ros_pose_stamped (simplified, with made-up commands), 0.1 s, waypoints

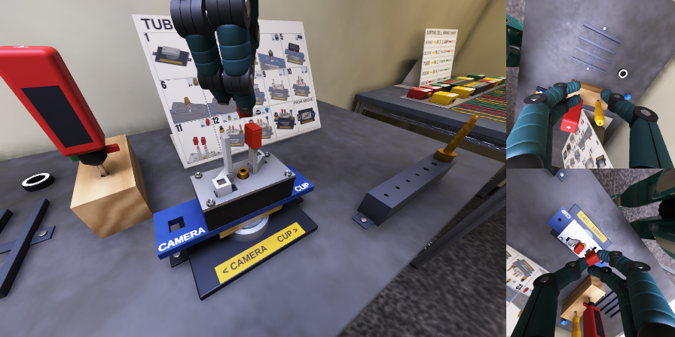R 349 14 201, -13 -1 -99, -97 20 12, 3, tips 0 -11 145, 12 16 147, -12 2 144. L 327 332 277, 0 -1 -100, 64 77 -1, 28, tips 0 23 146, 12 -22 147, -12 -22 146. Base. Head 0 38. Camera 195 0 234, 79 0 -61, 0 -100 0
right_pose: {position: {x: 0.3491, y: 0.0140, z: 0.2007}, orientation: {x: 0.631, y: -0.773, z: -0.036, w: 0.052}}
right_gripper: {position: 0.0034}
right_thumb: {thumb_x: 0.0000, thumb_y: -0.0114, thumb_z: 0.1452}
right_index: {index_x: 0.0115, index_y: 0.0162, index_z: 0.1475}
right_middle: {middle_x: -0.0115, middle_y: 0.0021, middle_z: 0.1443}
left_pose: {position: {x: 0.3267, y: 0.3321, z: 0.2767}, orientation: {x: -0.341, y: -0.940, z: 0.004, w: 0.001}}
left_gripper: {position: 0.0282}
left_thumb: {thumb_x: 0.0000, thumb_y: 0.0233, thumb_z: 0.1458}
left_index: {index_x: 0.0115, index_y: -0.0225, index_z: 0.1467}
left_middle: {middle_x: -0.0115, middle_y: -0.0216, middle_z: 0.1464}
base: {forward: 0.0000, left: 0.0000, turn_left: 0.000}
head: {pan: 0.000, tilt: 0.660}

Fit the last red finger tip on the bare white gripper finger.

right_pose: {position: {x: 0.3512, y: 0.0297, z: 0.1977}, orientation: {x: 0.717, y: -0.694, z: -0.030, w: 0.055}}
right_gripper: {position: 0.0000}
right_thumb: {thumb_x: 0.0000, thumb_y: -0.0040, thumb_z: 0.1426}
right_index: {index_x: 0.0115, index_y: 0.0043, index_z: 0.1434}
right_middle: {middle_x: -0.0115, middle_y: 0.0018, middle_z: 0.1441}
left_pose: {position: {x: 0.3267, y: 0.3318, z: 0.2769}, orientation: {x: -0.341, y: -0.940, z: 0.004, w: 0.000}}
left_gripper: {position: 0.0278}
left_thumb: {thumb_x: 0.0000, thumb_y: 0.0230, thumb_z: 0.1449}
left_index: {index_x: 0.0115, index_y: -0.0226, index_z: 0.1467}
left_middle: {middle_x: -0.0115, middle_y: -0.0210, middle_z: 0.1457}
base: {forward: -0.0006, left: 0.0002, turn_left: 0.000}
head: {pan: 0.016, tilt: 0.658}
